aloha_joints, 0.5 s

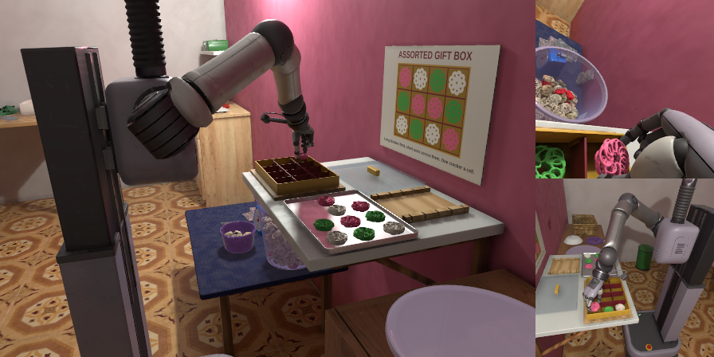R joints 124 -18 50 81 -74 -23 49, 452 259 54, 0 0 -100, 66 75 0, 24, tips 13 14 105, 13 65 105, 5 36 58, -8 35 51. Torso joints 701. Base. Camera 102 -879 382, 20 93 -32, 97 -22 -4
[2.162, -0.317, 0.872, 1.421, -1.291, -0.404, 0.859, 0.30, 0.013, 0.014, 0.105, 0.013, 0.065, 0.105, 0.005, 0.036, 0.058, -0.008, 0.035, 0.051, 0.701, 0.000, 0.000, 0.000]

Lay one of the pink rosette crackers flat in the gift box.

[2.102, -0.315, 0.870, 1.415, -1.407, -0.405, 0.936, 0.28, 0.013, 0.014, 0.105, 0.013, 0.065, 0.105, 0.005, 0.036, 0.058, -0.008, 0.035, 0.051, 0.700, 0.000, 0.000, 0.000]
